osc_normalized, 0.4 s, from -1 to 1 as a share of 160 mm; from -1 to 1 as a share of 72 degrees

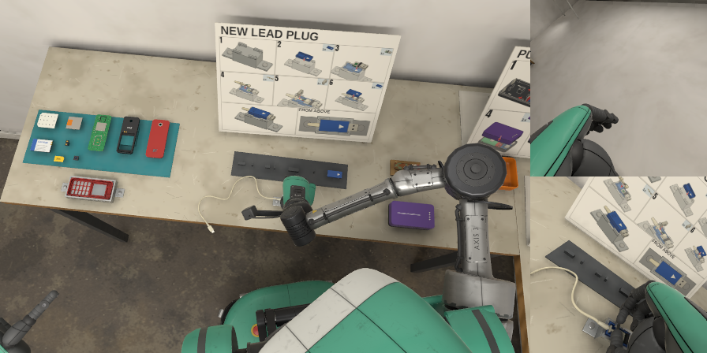R 412 8 33, 1 2 -100, 96 -27 1, 2, tips 18 33 107, 19 57 108, 7 44 64, -10 42 58, -22 41 52. L 263 548 248, 88 -48 6, -43 -83 -35, 96, tips 15 12 123, 21 -106 124, 4 -106 125, -13 -107 122, -28 -104 102. Camera 166 113 1012, 30 -5 -95, -14 -99 1

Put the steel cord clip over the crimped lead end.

[-0.001, 0.002, -0.030, 0.003, 0.000, -0.015, 1.00, 0.000, 0.000, 0.000, 0.000, 0.000, 0.000, 0.000, 0.000, 0.000, 0.000, 0.000, 0.000, 0.000, 0.000, 0.000, 0.000, 0.000, 0.000, 0.000, 0.000, 0.000, -1.00, 0.000, 0.000, 0.000, 0.000, 0.000, 0.000, 0.000, 0.000, 0.000, 0.000, 0.000, 0.000, 0.000, 0.000, 0.000]
